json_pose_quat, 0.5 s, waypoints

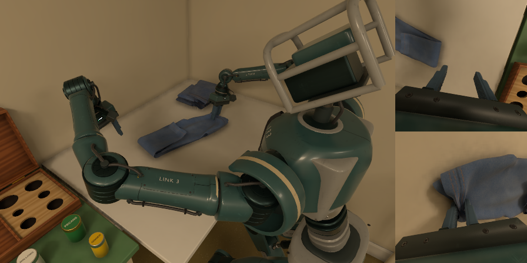R 538 -241 798, 2 30 -96, 4 95 30, 17. L 560 285 955, 0 -25 -97, 0 97 -25, 60. Base. Camera -88 558 1465, 54 -59 -60, -73 -68 1
{"right": {"position": [0.538, -0.241, 0.798], "rotation": [0.006, 0.023, 0.989, 0.149], "gripper": 0.017}, "left": {"position": [0.560, 0.285, 0.955], "rotation": [0.001, -0.002, 0.992, -0.128], "gripper": 0.060}, "base": [0.000, 0.000, 0.000]}

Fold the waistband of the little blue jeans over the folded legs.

{"right": {"position": [0.538, -0.238, 0.796], "rotation": [0.003, 0.024, 0.989, 0.148], "gripper": 0.006}, "left": {"position": [0.560, 0.285, 0.954]}}
